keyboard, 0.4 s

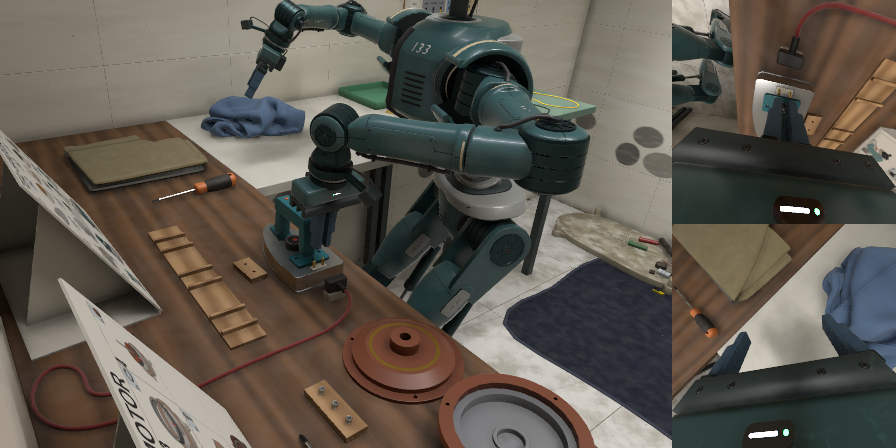R -208 377 1433, -48 87 -4, -8 0 100, 100. L -6 465 799, -8 99 11, -82 0 -57, 8. Base. Camera 558, 2 48 88, 100 -4 0

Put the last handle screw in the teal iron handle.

L> f6 x2
